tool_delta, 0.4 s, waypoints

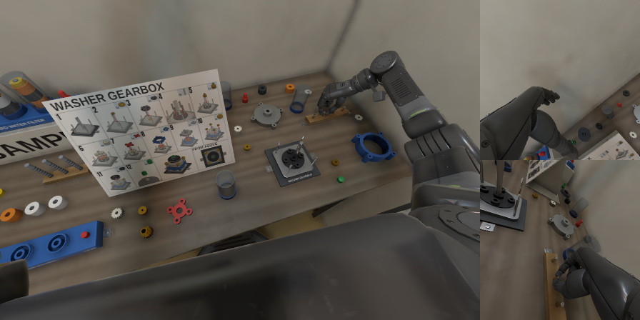R 337 528 515, 0 100 0, -97 0 24, 0, tips 15 37 124, 16 57 125, 6 44 71, -10 41 63, -21 40 57. L -142 36 477, 0 100 0, 21 0 -98, 96, tips 15 12 123, 21 -106 124, 4 -106 125, -13 -107 122, -28 -104 102. Base. Head -12 59. Camera 565, 0 87 49, 100 0 0

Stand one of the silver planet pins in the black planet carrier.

R501500470499500499500t500503499i500497499m500500500r500500500l500500500 L500500500 B500500500
